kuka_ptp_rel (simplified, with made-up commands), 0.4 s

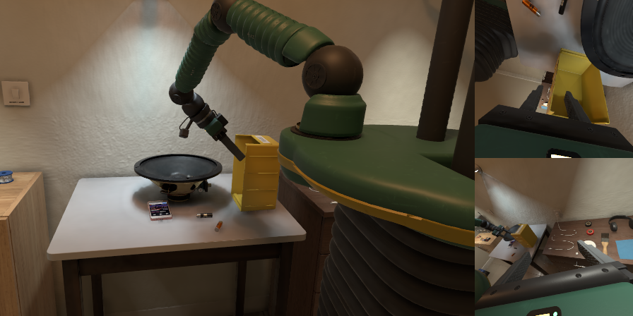R joints 64 12 -8 120 54 83 55, 347 -394 453, 66 53 -53, 53 -83 -16, 110. L joints 36 61 4 78 39 68 41, 522 304 195, 10 -68 -72, 99 15 0, 52. Torso joints 737. Base. Camera -613 453 513, 95 -12 -28, -11 -99 5

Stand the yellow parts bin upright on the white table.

R: PTP_REL {A1 0.02, A2 -0.05, A3 -0.01, A4 0.06, A5 -0.01, A6 0.01, A7 -0.03}
L: PTP_REL {A1 -3.11, A2 4.02, A3 1.82, A4 2.17, A5 2.10, A6 -7.50, A7 -1.34}
